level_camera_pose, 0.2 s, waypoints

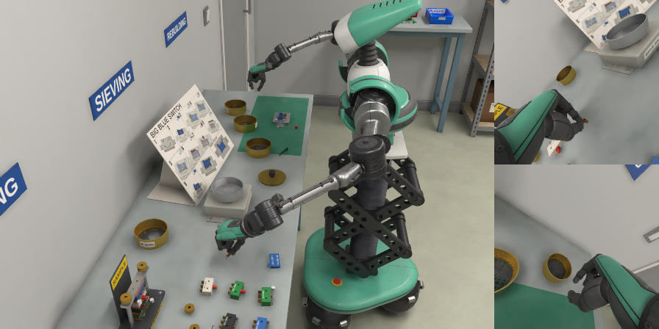R 20 824 1947, -9 99 12, -89 -13 43, 7, tips 15 32 124, 16 63 125, 6 44 74, -10 40 66, -21 39 59. L -67 897 957, -10 99 5, 88 11 -47, 0, tips 15 -41 124, 16 -52 126, 6 -44 65, -10 -41 57, -21 -40 52. Base. Camera 953, -1 54 84, 100 2 0
R505706737491599512411487543007t500500500i500500500m500500500r500500500l500500500 L483724489490599505588511453000t500500500i500500500m500500500r500500500l500500500 B500500500

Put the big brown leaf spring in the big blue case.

Lt501492497i501509497m500499498
